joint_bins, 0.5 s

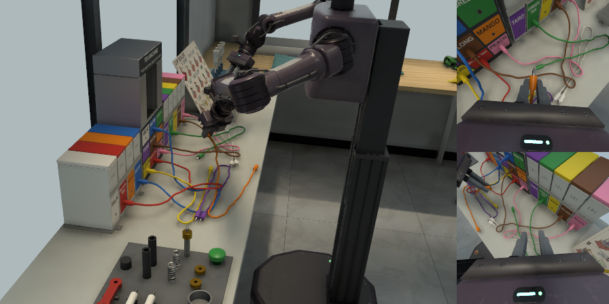R joints 49 100 -65 122 -35 15 68, 442 -301 1015, 43 51 -74, 76 -64 0, 24. L joints 73 46 -99 115 -39 -27 95, 462 31 913, 37 -42 -83, -74 -67 0, 14. Torso joints 784. Base. Camera 183 1608 1620, 11 -89 -44, -99 -15 5

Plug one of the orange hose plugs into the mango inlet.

128 128 128 128 128 128 128 55 120 88 144 97 90 87 209 12 128 128 128 128
